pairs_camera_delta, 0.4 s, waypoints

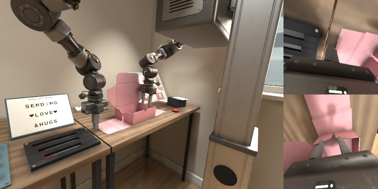R 29 58 892, -12 96 25, 74 25 -63, 46. L -217 148 618, -5 98 19, 65 -11 75, 0. Base. Camera 299, 5 -98 -19

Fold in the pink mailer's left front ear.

R: position x=+1 y=+10 z=+2 rotation rx=-0.4 ry=+0.1 rz=-0.5 grip=+3 | L: position x=-1 y=+1 z=+1 rotation rx=+0.0 ry=+0.9 rz=+0.6
